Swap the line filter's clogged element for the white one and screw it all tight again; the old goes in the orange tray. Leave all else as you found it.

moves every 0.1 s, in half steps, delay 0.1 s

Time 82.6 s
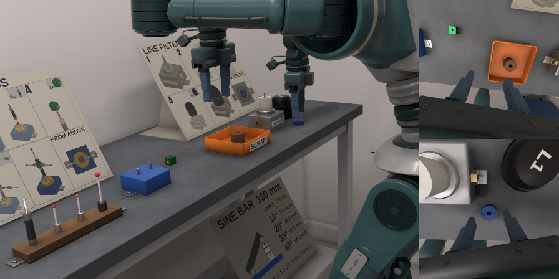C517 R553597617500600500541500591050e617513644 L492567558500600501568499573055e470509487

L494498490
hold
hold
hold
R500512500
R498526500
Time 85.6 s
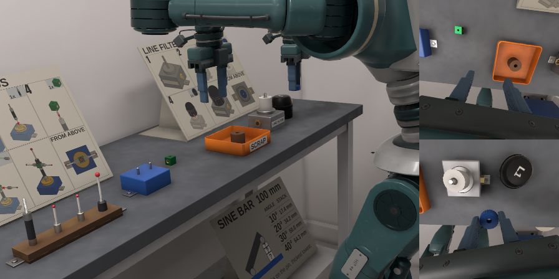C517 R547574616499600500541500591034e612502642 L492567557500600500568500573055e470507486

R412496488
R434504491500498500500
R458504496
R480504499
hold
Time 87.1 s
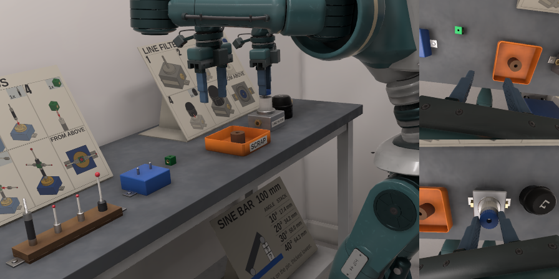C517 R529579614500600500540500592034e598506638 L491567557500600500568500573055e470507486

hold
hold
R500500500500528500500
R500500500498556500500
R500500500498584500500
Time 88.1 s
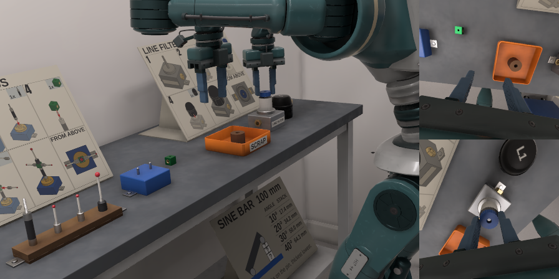C517 R529579614500600500600500508034e597504638 L491567557500600500568500573055e470507486

R500502500500614500500e498488498
R500502500500612500500
R500502500498612500500
R500502500498614500500
R500502500498614500500e497486495
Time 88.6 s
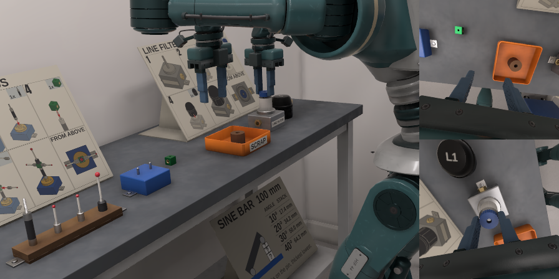C517 R529579614499600500557500418034e597502637 L491567557500600500568500573055e470507486

R500502500498614500500
R500502500496614499500
R500502500496614499500
R500500500498614500500
R500500500498614500500e495486495
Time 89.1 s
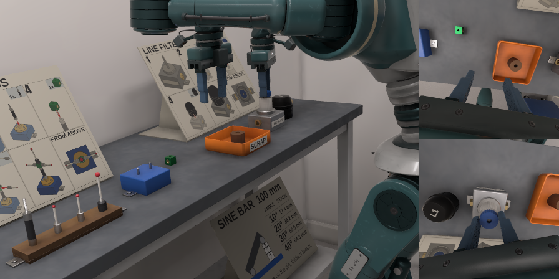C517 R529579614500600500458500409034e596499636 L491567557500600500568500573055e470507486

R500500500498612500500
R500500500498612500500
R500500500498614500500
R500502500498614500500e496478491
R500502500498614500500
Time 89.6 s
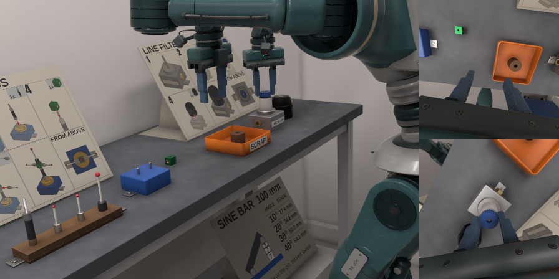C517 R529579614500600500400500500034e595494634 L491567557500600500568500573055e470507486

R502502500500610500500
R502502500500594500500
R502500500498572500500
R500500500498540500500
R500500500500514500500
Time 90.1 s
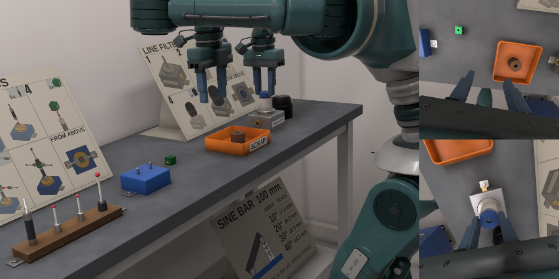C517 R529579614499600500425500566034e594491633 L491567557500600500568500573055e470507486

hold
hold
R502500500500500498510
R502500500500500498509
hold
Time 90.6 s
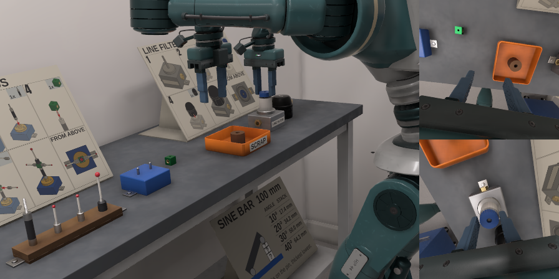C517 R529579614500600500426500568042e594491632 L491567557500600500568500573055e470507486

hold
R498500500500496500500
R498500500500476500500
R500500500500450500500
R500500500500420500500
R500500500500398500500
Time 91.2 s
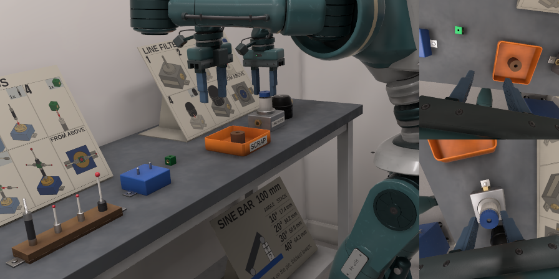C517 R529579614500600500412500547043e594493633 L491567557500600500568500573055e470507486

R500500502502390502500
R500502500502388502500
R500500500500386500500
R500500500500386500500e503512505
R500500500502386500500
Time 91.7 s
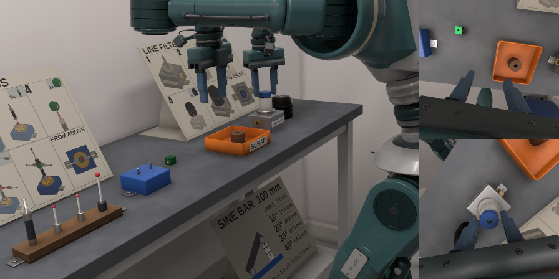C517 R529580614500600500409500459043e595497635 L491567557500600500568500573055e470507486

R500500500502388500500
R500500500500388500500
R500500500500386500500
R500500500502386500500e502508502
R500500500502386500500
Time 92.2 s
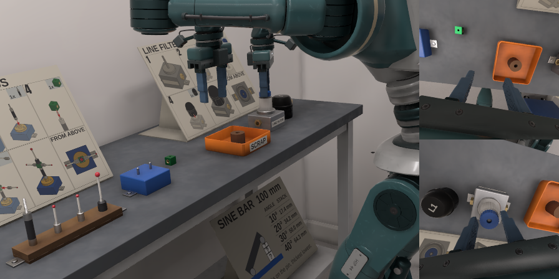C517 R529579614500600500489500401043e596500636 L491567557500600500568500573055e470507486

R500500500500386500500
R500500500500388500500
R500500500500388500500e503506503
R500500498500386500500
R500500500500386500500
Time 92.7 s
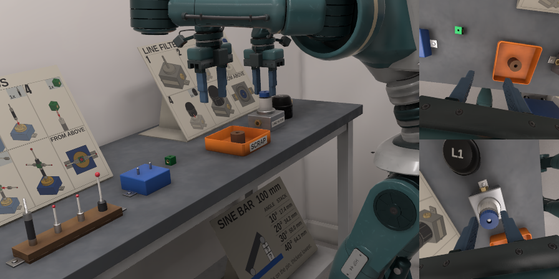C517 R529579614500600500580500440043e597503637 L491567557500600500568500573055e470507486

R500502500500386500500
R500500500502386500500
R500500500502388502500e500500500
R500500500500386500500
R500500500500390500500
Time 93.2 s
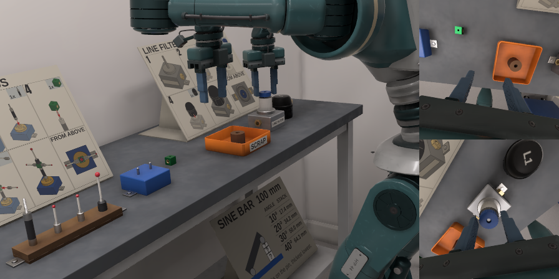C517 R529580614500600500588500548043e597505638 L491567557500600500568500573055e470507486

R500500500500408500500
R500500500500432500500
R500500500500462500500
hold
hold
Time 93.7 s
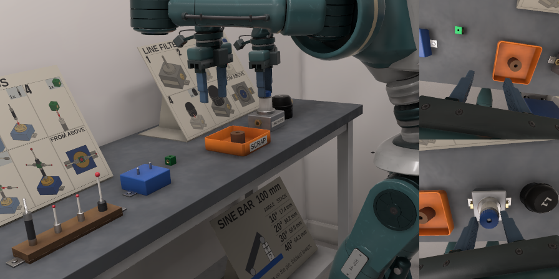C517 R529580614500600500543500590043e598507638 L491567557500600500568500573055e470507486

R500500500500500500476
hold
hold
hold
R500500500500506500500
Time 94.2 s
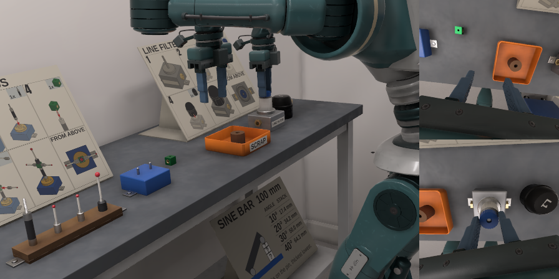C517 R529580614500600500543500590034e598507638 L491567557500600500568500573055e470507486

R500500500500528500500
R500500500500556500500
R500500500500584500500
R500500500500604500500e497488497
R500500500500612500500
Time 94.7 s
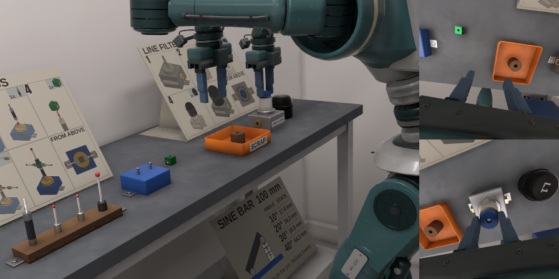C517 R529580614500600500573500568034e598506638 L491567557500600500568500573055e470507486

R500500500498614500500
R500500500498614500500
R500500500498614500500e498490498
R500500500498614500500
R500500500498614500500
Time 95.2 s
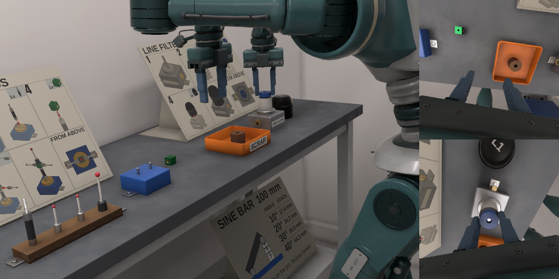C517 R529580614500600500596500472034e597504637 L491567557500600500568500573055e470507486

R502500500498612500500
R502500500498614498500e495486495
R502500500498614498500
R502500500498612498500 L500500500
R502500500498614500500
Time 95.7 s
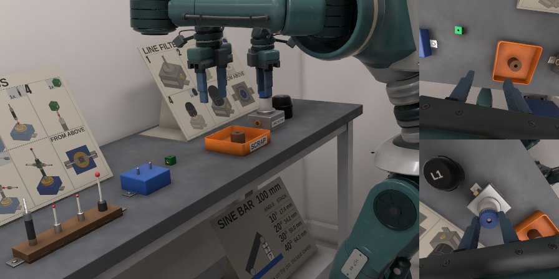C517 R529580614500600500515500401034e596500636 L491567557500600500568500573055e470507486

R502500500498614500500
R502500500498614500500e495486495
R502500500498614500500
R500500500498614500500
R500500500498614500500
